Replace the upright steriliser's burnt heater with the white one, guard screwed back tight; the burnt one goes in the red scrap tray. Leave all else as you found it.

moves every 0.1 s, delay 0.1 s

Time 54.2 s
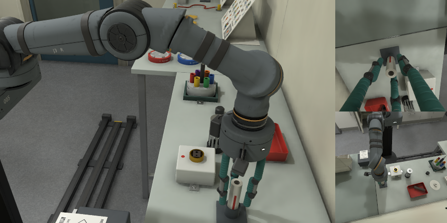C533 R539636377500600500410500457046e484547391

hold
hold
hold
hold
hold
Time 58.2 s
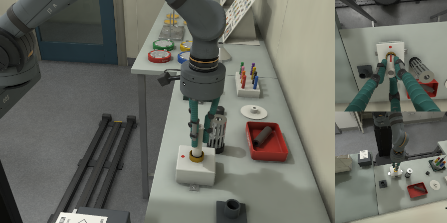C533 R520624413501600500447501585023e472517411

hold
hold
hold
hold
hold
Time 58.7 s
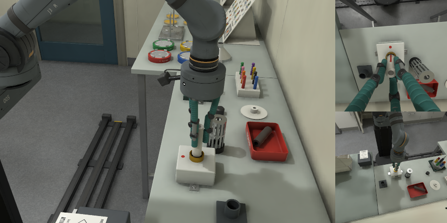C533 R520624413500600500447501585023e472517411

R500500500500500500523
hold
hold
hold
hold
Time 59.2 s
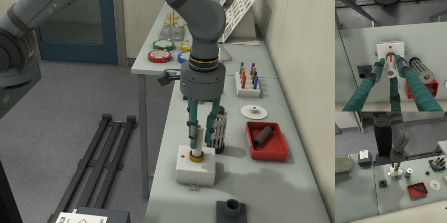C533 R520624413500600500447501585040e471517411

hold
hold
hold
R500488500500489500500
R501475500500476501500
R501466502500466501500
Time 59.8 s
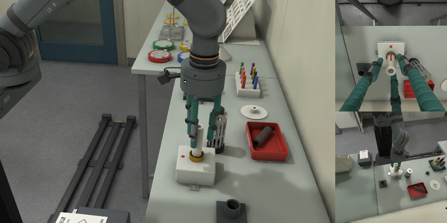C533 R521621413500600500437501578047e471516411

R503465505501460500505
R508476512500457500500
R513490519500456501512
R518506528500455501500
R522515532500455501509
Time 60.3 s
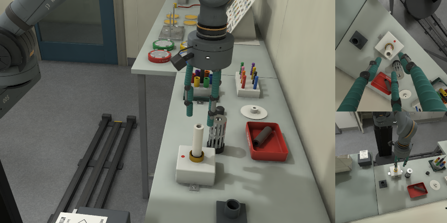C533 R525608420500600500401500512059e469514413

R522519534500456500500
R522518533500457499508
R519515528501463499500
R515511521501472499500
R508507511500485499500
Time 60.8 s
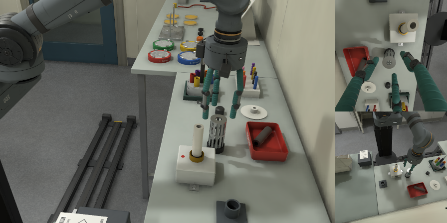C533 R536618437499600500421499439070e480527425

R503502504500495499500
hold
hold
R500509500
R500518500500500500497
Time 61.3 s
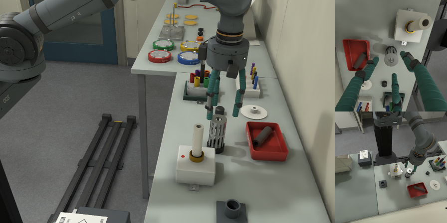C533 R537619438500600500427500432070e481530427

R500526500
R500529500
R500527499
R500521500
R500511500
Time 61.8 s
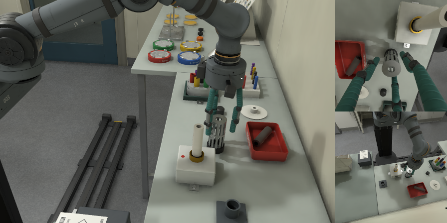C533 R537633438499600500426500432067e484536427

hold
hold
R500499501500500500467
hold
R500500500
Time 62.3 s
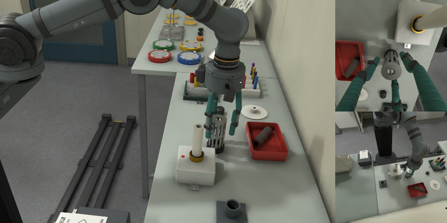C533 R537634439500600500426500432063e484537427

hold
hold
hold
hold
hold
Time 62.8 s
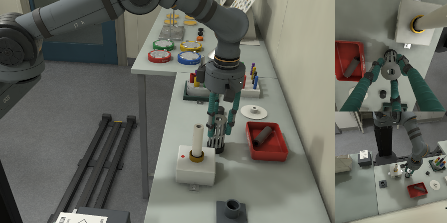C533 R537635438500600500426500432045e484537427

hold
hold
R500486500
R500471500
R499458500
R499451500
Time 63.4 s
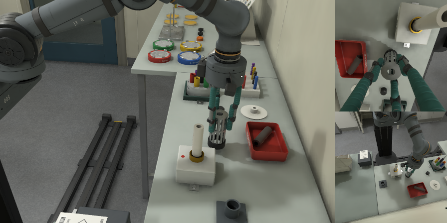C533 R537630438500600500427500432045e483534427

R500447499
R500446499
R499446498
R496448494
R488451482
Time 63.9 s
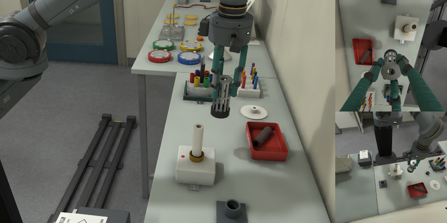C533 R537603438500600501427501432045e479524428

R479458469
R472470456
R469484452
R473508460
R481529473
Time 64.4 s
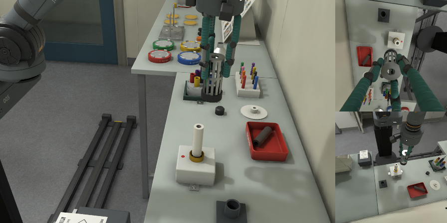C533 R526581421501600500427501432045e467509417

R491540487
R497543496
R499542500500497500500
R500540500500493499500
R500538500500491499500
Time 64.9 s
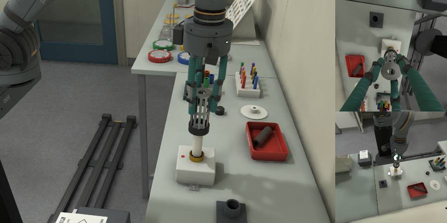C533 R521601413499600500428499431045e465509411

R500534500500491500500
R500524500
R500513500
R500504500500499499500
hold
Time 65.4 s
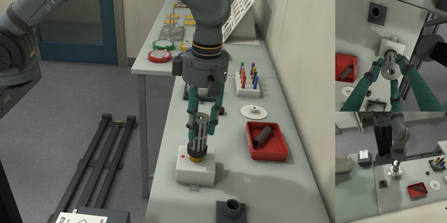C533 R521617413499600500436499423045e470514411

hold
R500500500
hold
R500501500
R500501501
R500502501
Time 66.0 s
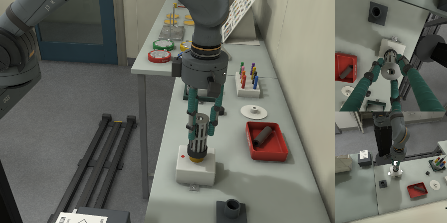C533 R521617413500600500437500423045e469514411

R500503500
R500505500
R500505500
R500505500
R500505500
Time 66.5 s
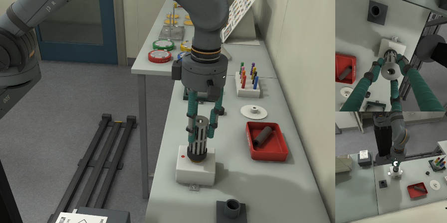C533 R521619413500600500437500423045e470515411

R500505500
R500500500
hold
hold
hold
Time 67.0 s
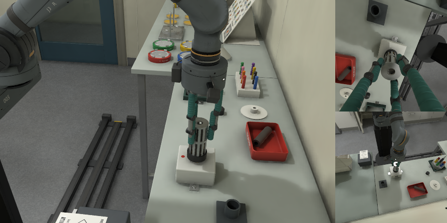C533 R521620413500600500437500423045e471516411

hold
hold
R500500500500524500500
R500500500500548500500
R500500500500556500500
R500500500500557500500
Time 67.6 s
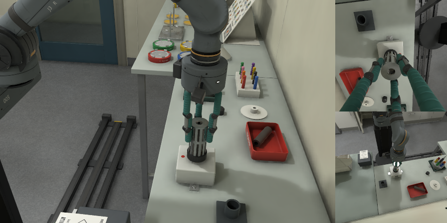C533 R521621413500600500409500459045e471515411

R500500500500557500500
R500500500500556500500
R500500500499556501500
R500500500499557501500
R500500501499557501500
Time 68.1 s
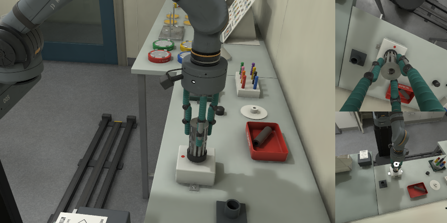C533 R521621413500600500421499561045e471514413

R500500501499556500500
R500500501500556500500
R500500500500556500500
R500500501499557500500
R500500501499557501500
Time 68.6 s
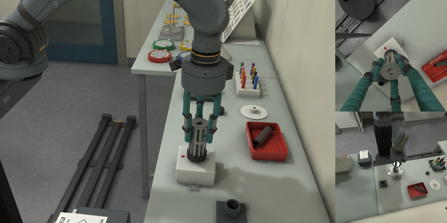C533 R521621413500600501516500599045e472514415

R500500501499556501500
R500500501499557500500
R500500501499556500500
R500500501499556500500
R500500501499556500500
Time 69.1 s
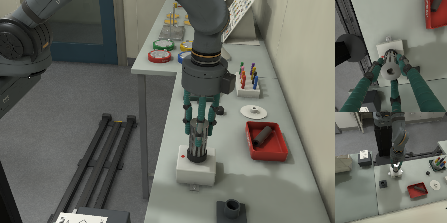C533 R521621413499600501594500533045e472514417

R500500501499557500500
R500500501499557501500
R500501501499556501500
R500501501499556501500
R500501501499557501500
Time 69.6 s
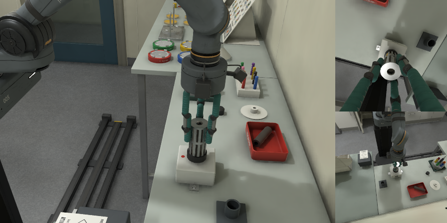C533 R521621413500600501581501441045e472514420

R500501501499557501500
R500501501499552501500
R500500501500532501500
R500500501500512501500
hold
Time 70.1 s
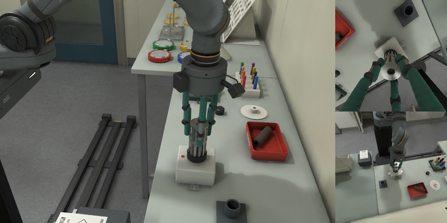C533 R521621413500600500501500400045e472515423

hold
R500501501500500500511
hold
hold
R500500499
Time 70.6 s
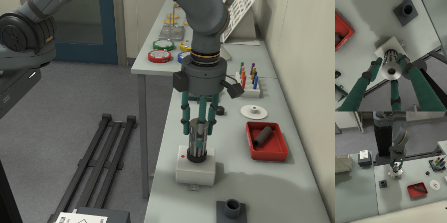C533 R521621414500600500499500400055e472515423

R500500499500496500500
R500500499500475500500
R500500500501453500500
R500500500501443500500
R500500499500441500500
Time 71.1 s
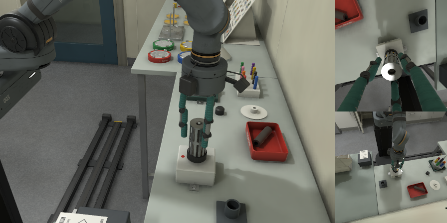C533 R521621414500600500536501407056e472515422

R500499500500441500500
R500499500501442500500
R500500500501442500500
R500500499501441500500
R500500500501441500500
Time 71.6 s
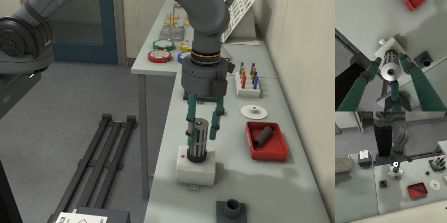C533 R521621414499600500600501503056e472514419

R500500500501442500500
R500500500501442500500
R500500500501441500500
R500501500501441500500
R500501500501441500500
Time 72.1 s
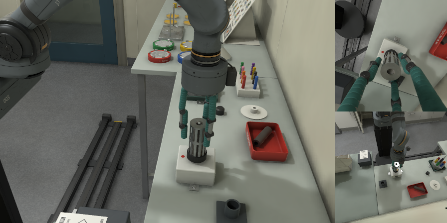C533 R521621413500600500541500591056e472514417

R500500500501441500500
R500499500501442500500
R500500500501441500500
R500500500500442500500
R500500500500441500500
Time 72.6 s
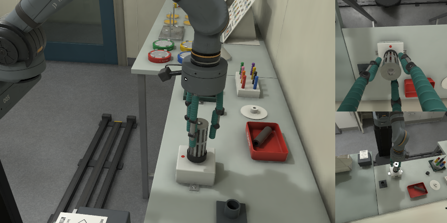C533 R520621413499600500435499576056e472514414

R500500500501445500478
R500500500501467500500
R500500500500489500500
R500500500
R500500501500500500500
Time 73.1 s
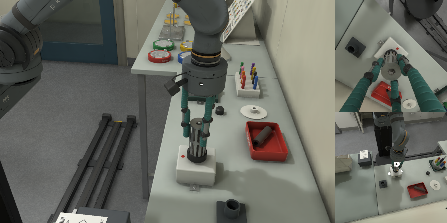C533 R521621413499600500403499523046e472515413

hold
R500500501500504500500
R500500501500525500500
R500500501500548500500
R500500501500558500500
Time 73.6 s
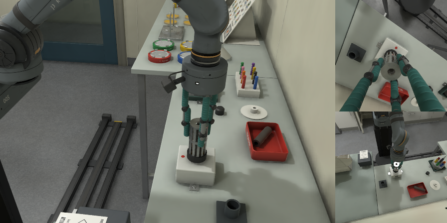C533 R521621413499600500412499547045e472515413

R500500501500559500500
R500500501499558500500
R500500501499559500500
R500500501500559501500
R500500501500559501500
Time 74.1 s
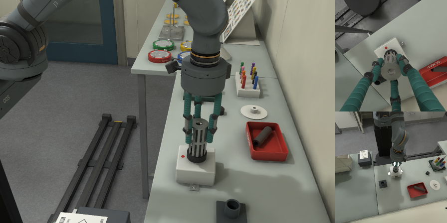C533 R521621413500600501504499600045e472514415

R500500501499558501500
R500500501499559501500
R500500501499559501500
R500500501500559500500
R500500501500559500500
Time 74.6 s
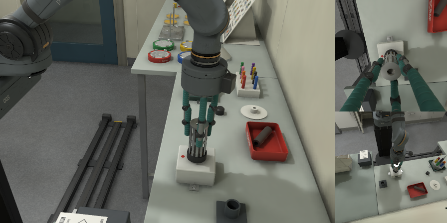C533 R521621413500600501592500540045e472514418

R500500501499559500500
R500500501499559501500
R500500500500559501500
R500500500499559501500
R500500501499558501500
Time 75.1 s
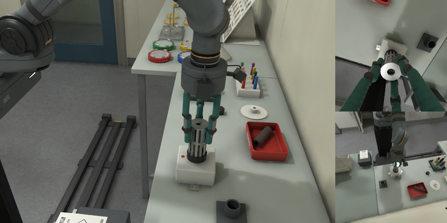C533 R521621413500600501575501434045e472514420

R500500501500558500500
R500500501499555500500
R500500501500535501500
R500500501500512500500
hold
